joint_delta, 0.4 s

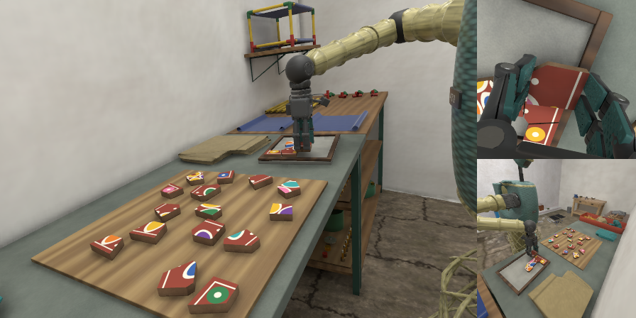R joints 107 77 63 132 86 80 -125, 525 -360 66, 0 0 -100, 1 100 0, 58. Torso joints 610. Base. Camera 328 578 344, 41 -86 -31, -91 -38 -13

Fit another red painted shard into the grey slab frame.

R501506498500498502492489 B500500500
